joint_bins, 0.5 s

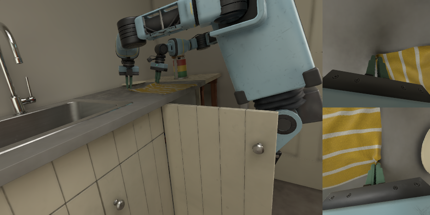R joints 98 26 -87 84 76 -74 -28, 577 -93 936, 19 15 -97, 98 -8 18, 2. L joints 103 18 -92 65 77 -75 10, 641 114 940, 23 -2 -97, -62 -77 -13, 8. Torso joints 469. Base. Camera -94 836 1064, 56 -78 -26, -83 -55 -12

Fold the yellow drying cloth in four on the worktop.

127 120 129 108 123 135 116 0 125 116 130 100 123 138 114 14 128 128 128 128
